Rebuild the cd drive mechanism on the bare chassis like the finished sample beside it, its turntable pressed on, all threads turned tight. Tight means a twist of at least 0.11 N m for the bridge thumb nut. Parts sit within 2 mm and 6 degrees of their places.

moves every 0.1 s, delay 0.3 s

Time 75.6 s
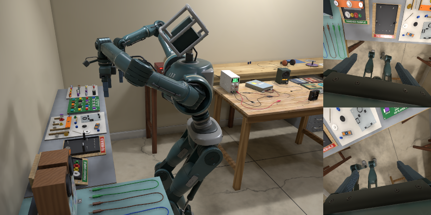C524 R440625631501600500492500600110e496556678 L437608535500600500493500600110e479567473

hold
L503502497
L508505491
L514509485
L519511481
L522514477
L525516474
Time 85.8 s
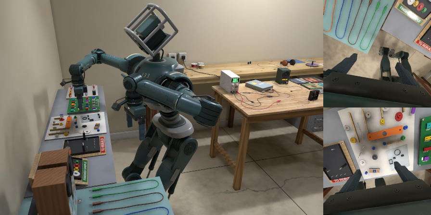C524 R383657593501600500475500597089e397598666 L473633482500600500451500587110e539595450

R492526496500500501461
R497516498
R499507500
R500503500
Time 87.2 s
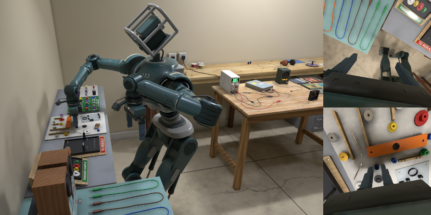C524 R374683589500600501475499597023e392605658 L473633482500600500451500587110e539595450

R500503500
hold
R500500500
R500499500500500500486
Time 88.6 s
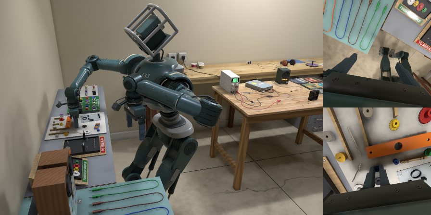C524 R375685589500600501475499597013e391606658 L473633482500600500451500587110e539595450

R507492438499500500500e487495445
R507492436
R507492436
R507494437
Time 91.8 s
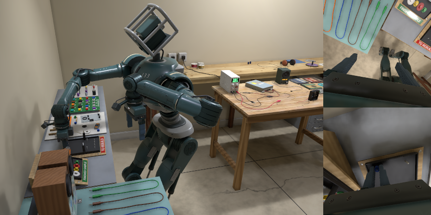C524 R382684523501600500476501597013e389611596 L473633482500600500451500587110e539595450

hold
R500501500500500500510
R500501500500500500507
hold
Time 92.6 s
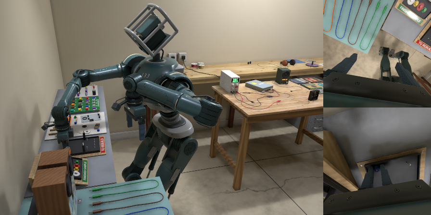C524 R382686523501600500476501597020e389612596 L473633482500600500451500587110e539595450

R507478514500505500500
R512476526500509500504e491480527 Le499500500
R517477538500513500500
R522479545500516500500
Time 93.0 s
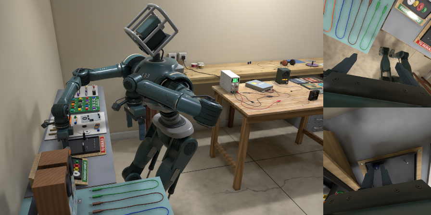C524 R382682524501600500477500597020e388610597 L473633482500600500451500587110e539595450

R524482549500518499500
R524486550501518499500
R525496551501518499500
R525507551501519499500
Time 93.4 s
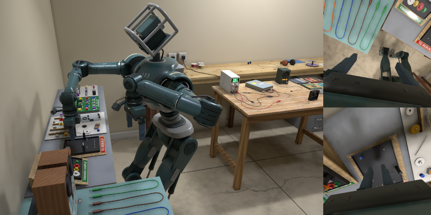C524 R389672539500600499495501600024e384601612 L473633482500600500451500587110e539595450

R523516549500518500500e505504540
R522521545500516500500
R518521537500513499500
R514520528501510499500
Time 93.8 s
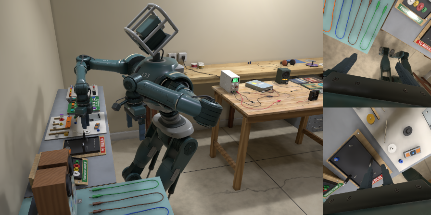C524 R400670561500600500522500598024e384599633 L473633482500600500451500587110e539595450

R508517517501506499500
R503512507
R501507502500501500500
R500503500
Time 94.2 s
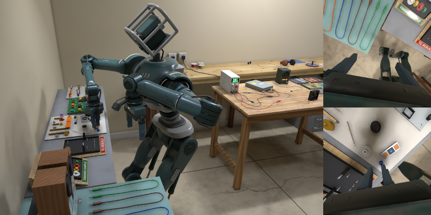C524 R408678577500600500542500591024e387603646 L473633482500600500451500587110e539595450

hold
hold
hold
hold
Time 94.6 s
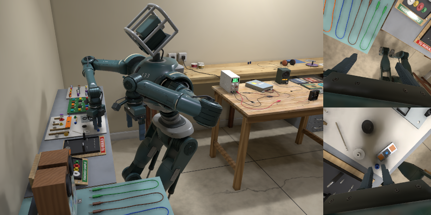C524 R409682579500600500544500590024e387605648 L473633482500600500451500587110e539595450

hold
R500504500
R500508501
R500509501
R500508500
R500505499
R500503499
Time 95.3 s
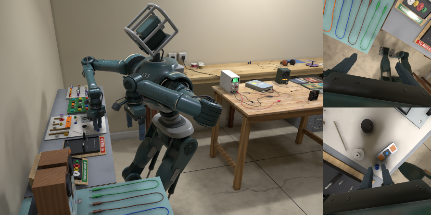C524 R409684579500600500544500590024e387606647 L473633482500600500451500587110e539595450

R500501500
hold
R500500500500500500486
hold
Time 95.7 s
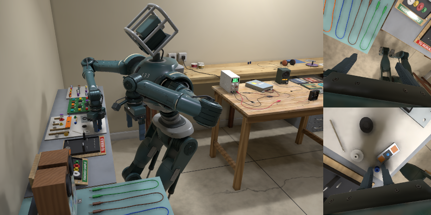C524 R409686579500600500544500590024e387608647 L473633482500600500451500587110e539595450

hold
hold
hold
hold
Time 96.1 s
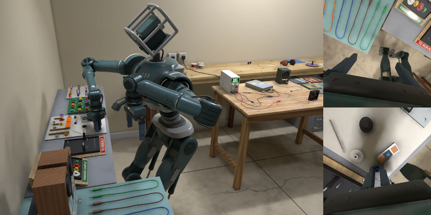C524 R409686579500600500544500590013e387608647 L473633482500600500451500587110e539595450

R500490499500499500497
R497480496500498500497
R487478486500492500500
R475480474500485500500e495484481
R466481462500479500500
R461483455500476500500
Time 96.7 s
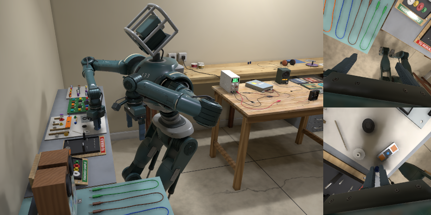C524 R408682578500600500542500591013e387606647 L473633482500600500451500587110e539595450

R458492453500474500500
R458502454500474500500
R464508460500477500500
R471511467500481500500
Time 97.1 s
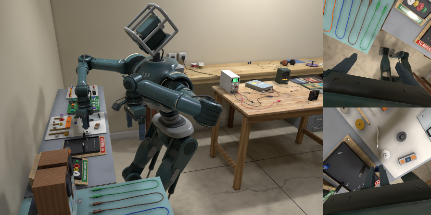C524 R395674563501600500515500599013e384600635 L473633482500600500451500587110e539595450

R481513480500488501500
R490512491500494501500
R497509498
R499504499
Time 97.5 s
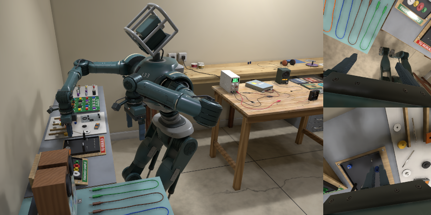C524 R379676545502600500481500598013e383604618 L473633482500600500451500587110e539595450

hold
hold
hold
hold
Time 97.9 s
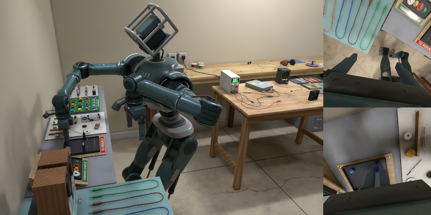C524 R377680543502600501476500597013e384606615 L473633482500600500451500587110e539595450

hold
R500501500
R501501500
R501503501
R500504501
R500505500
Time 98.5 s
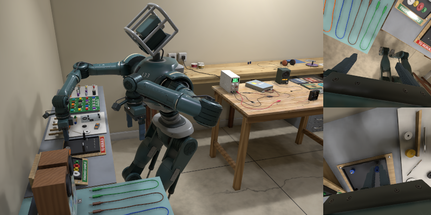C524 R377680543501600500476500597013e384606615 L473633482500600500451500587110e539595450

R500505500
R500505500
R500505500
R500505500
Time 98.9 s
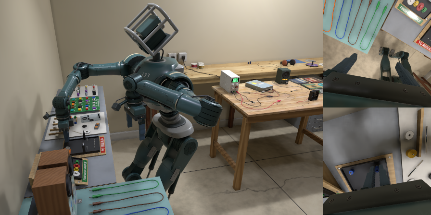C524 R377682543501600500476500597013e384607615 L473633482500600500451500587110e539595450

R500505500
R500505500
R500505500
R500504500
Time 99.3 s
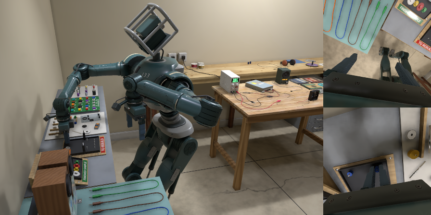C524 R377684543501600500476500597012e384608614 L473633482500600500451500587110e539595450

hold
R500501500
hold
hold
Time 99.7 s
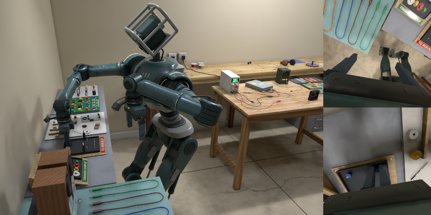C524 R377685543501600500476500597012e384609614 L473633482500600500451500587110e539595450

R500501500500500500507
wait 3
R500495500
R500487501
R497482509500505500500
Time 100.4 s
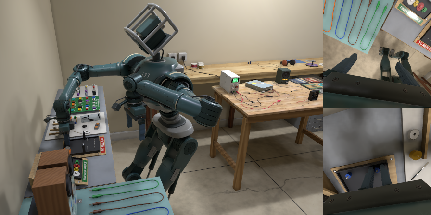C524 R377686543501600500476500597019e384609614 L473633482500600500451500587110e539595450

R493482521500512500500
R489487535500520500504e499488534
R485495548499528500500
R483499556499532500500
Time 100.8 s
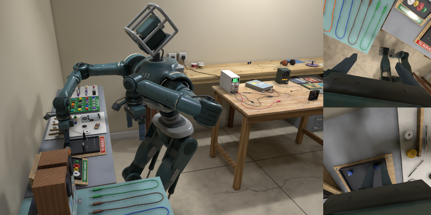C524 R376681544501600500478500598019e384607616 L473633482500600500451500587110e539595450

R482500558500533500500
R482501557500533500500
R482501557500533500500
R483501558501533500500e517498543
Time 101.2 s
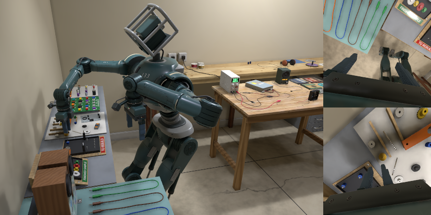C524 R370678564501600499517501599023e384603635 L473633482500600500451500587110e539595450

R483501558501533500500e519497540
R482501557500532500500
R483501557500532500500
R485501551500529500500
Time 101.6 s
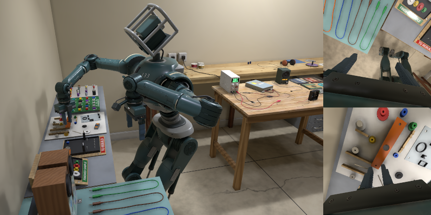C524 R363678589500600499563500578023e391603656 L473633482500600500451500587110e539595450

R487503542501524500500
R491506529501517500500
R495509516500509500500
R498508507500503500500
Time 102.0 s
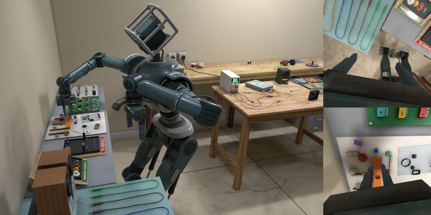C524 R355678613500600499591501540023e400604671 L473633482500600500451500587110e539595450

R499504501
R500502500
hold
R500500500
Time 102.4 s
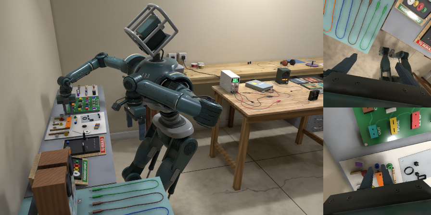C524 R353681622500600499597500524023e402606675 L473633482500600500451500587110e539595450

hold
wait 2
R500504499
R500508498
R500510499
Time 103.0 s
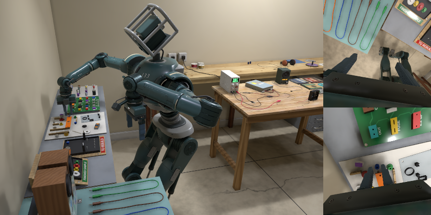C524 R353682622500600500597500525023e402606674 L473633482500600500451500587110e539595450

R500508500
R500505500
R500503500
hold
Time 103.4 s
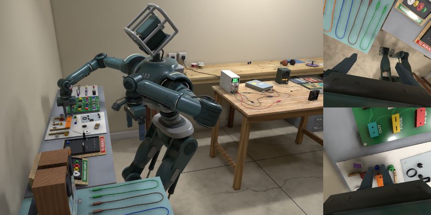C524 R353685621500600500597500525023e402606674 L473633482500600500451500587110e539595450

hold
R500500500500500500486
hold
hold
hold
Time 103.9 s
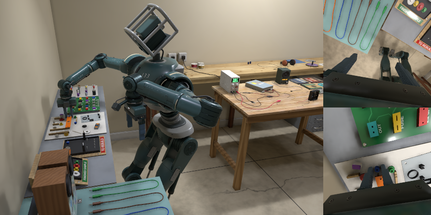C524 R353686621500600500597500525023e401607673 L473633482500600500451500587110e539595450

hold
hold
R501491499
R502481496
R508478485
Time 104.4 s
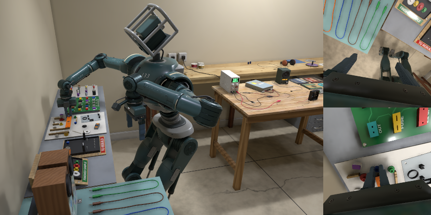C524 R353686622500600500597500525012e401607673 L473633482500600500451500587110e539595450

R516481472e495493493
R524486458e489493486
R529490450e484494478
R531491446e482495474
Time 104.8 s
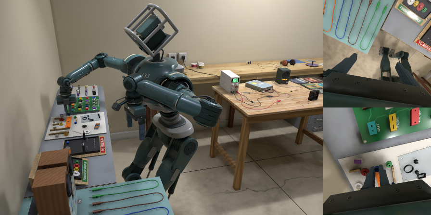C524 R354680619500600499597500525012e402605674 L473633482500600500451500587110e539595450

R531491446e481495469
R531492446e480494462
R531492446e481494458
R531491446e483495454
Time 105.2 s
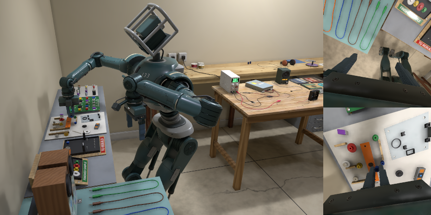C524 R366675598500600500597500525012e395603665 L473633482500600500451500587110e539595450

R531491446e486494452
R532491446e489494449
R531492446e493494445
R531497446
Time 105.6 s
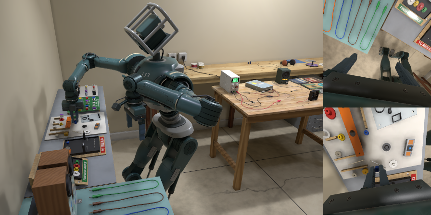C524 R380671575500600500597500525012e387600647 L473633482500600500451500587110e539595450

R531503447
R529508450
R526511455
R519515466
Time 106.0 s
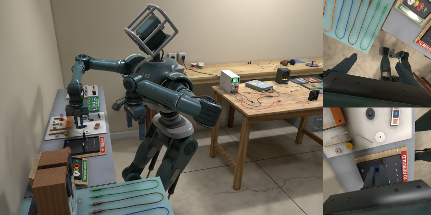C524 R393668551500600500597500525012e384598623 L473633482500600500451500587110e539596450

R512520479
R505519491
R501515498
R499508500
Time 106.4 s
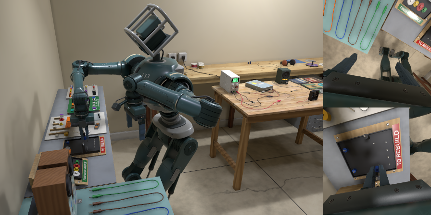C524 R405673532500600501597499525012e386601602 L473633482500600500451500587110e539596450

R500504501
hold
hold
hold
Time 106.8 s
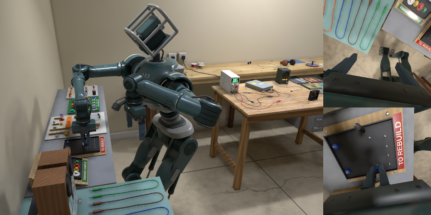C524 R406679529500600500597500525012e387605599 L473633482500600500451500587110e539596450

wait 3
R500501500
R500502499
R500504500
R500505500
R500505500
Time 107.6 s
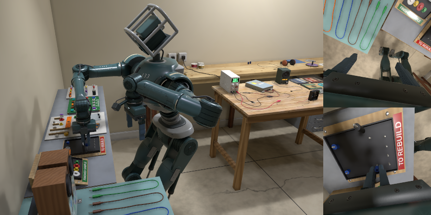C524 R406680529500600500597500525012e387605600 L473633482500600500451500587110e539596450

R500505500
R500505500
R500505500
R500505500
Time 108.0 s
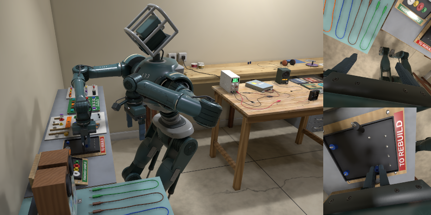C524 R406681529500600500597500525012e387606599 L473633482500600500451500587110e539596450

R500505500
R500505500
R500504500
hold
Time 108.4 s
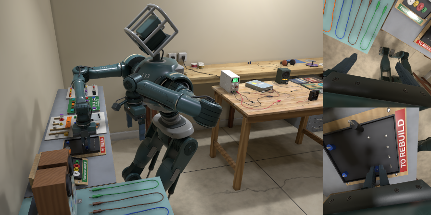C524 R406684529500600500597500525012e387608599 L473633482500600500451500587110e539596450

hold
R500500500500500500508
hold
hold
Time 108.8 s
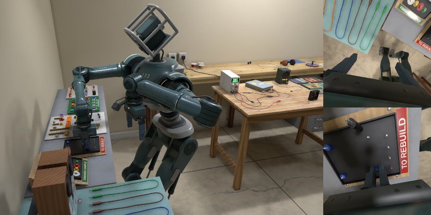C524 R406685529500600500597500525012e387609599 L473633482500600500451500587110e539596450

hold
R500498500
R500490500
R499479501
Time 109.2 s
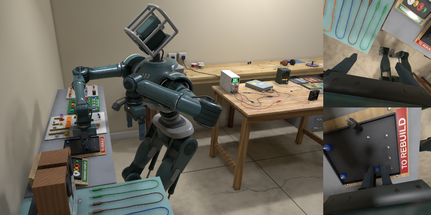C524 R406685529500600500597500525020e387609599 L473633482500600500451500587110e539596450

R498470503
R496467509500500500503
R488475525e493483529
R479484541e491487545
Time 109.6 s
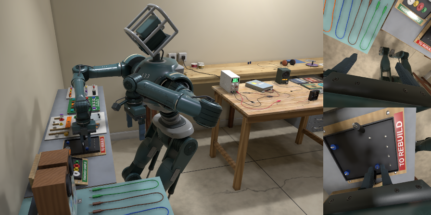C524 R406679529500600500597500525020e387606600 L473633482500600500451500587110e539596450

R473491552e493490555
R471494556
R470500557
R470508558
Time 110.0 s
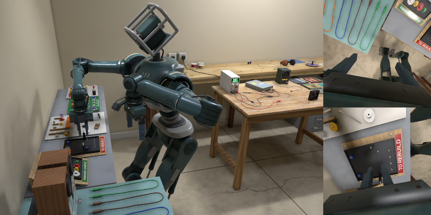C524 R399669543500600500597500525023e384599612 L473633482500600500451500587110e539595450

R471513558
R471514557
R471514557
R471513555
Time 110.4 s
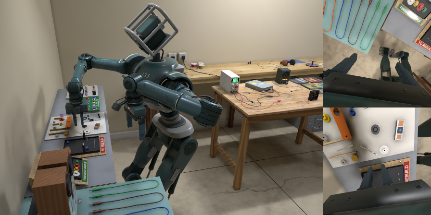C524 R386670568500600499597500525023e385599638 L473633482500600500451500587110e539595450

R475513548e518503534
R480513539
R487512524501500500500
R494512511
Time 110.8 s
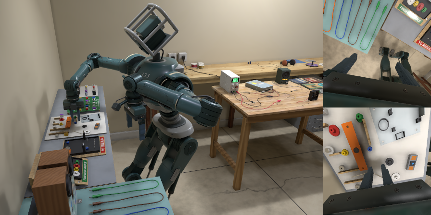C524 R374676592500600499597500525023e393603660 L473633482500600500451500587110e539595450

R498508503
R500503501
hold
hold
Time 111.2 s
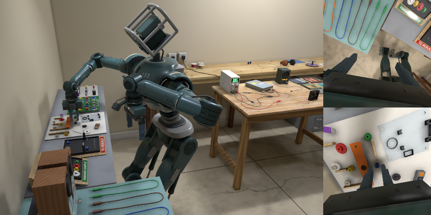C524 R369682601501600500597499525023e397604667 L473633482500600500451500587110e539595450

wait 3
R500504499
R500509499
R500510500
R500508500
R500505500
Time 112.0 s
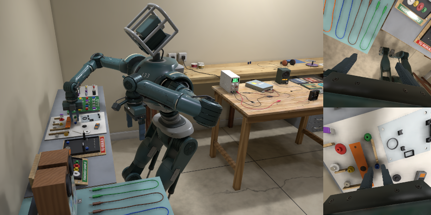C524 R369682601500600500597500525023e397605667 L473633482500600500451500587110e539595450

R500503500
hold
hold
R500500500500500500486
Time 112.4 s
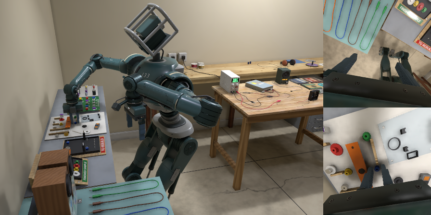C524 R369686601500600500597500525023e396606666 L473633482500600500451500587110e539595450

hold
hold
hold
hold
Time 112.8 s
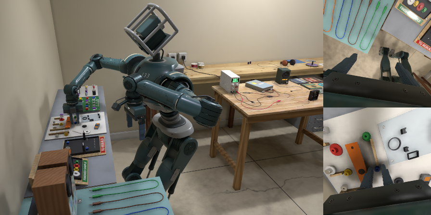C524 R369686601500600500597500525020e396606666 L473633482500600500451500587110e539595450

hold
R501491499
R502482496
R509479485
R517481471
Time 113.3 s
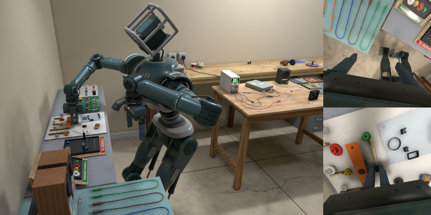C524 R369686601500600500597499525013e396606666 L473633482500600500451500587110e539595450

R525483459e485491474
R530484451e482490465
R532485448e482490459
R531485448
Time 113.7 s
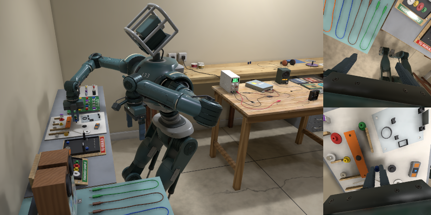C524 R374677592500600500597500525013e394604664 L473633482500600500451500587110e539595450

R532485448
R531486449
R528493454
R524503462e497500459
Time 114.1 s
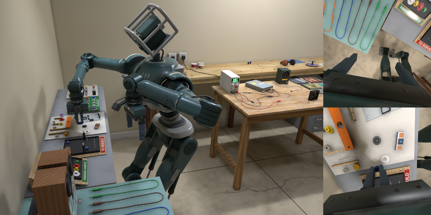C524 R388671570500600501597500525013e387600645 L473633482500600500451500587110e539595450

R516518475e499506470
R508529486
R503527494
R501517499
